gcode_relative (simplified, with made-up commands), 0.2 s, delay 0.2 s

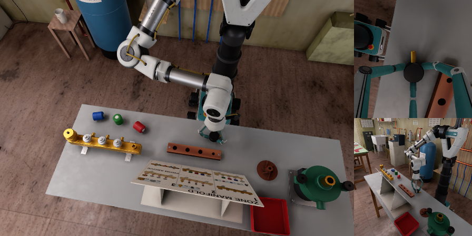R 429 -24 16, -3 10 -99, 97 -25 -5, 39, tips 0 -25 198, 23 14 199, -23 14 199. Base. Camera 825 -108 947, -44 -9 -89, -18 98 -2

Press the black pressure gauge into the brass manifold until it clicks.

G91 G1 X3.2 Y-8.0 Z15.3 A-1.3 B-2.1 C1.1 S24.1
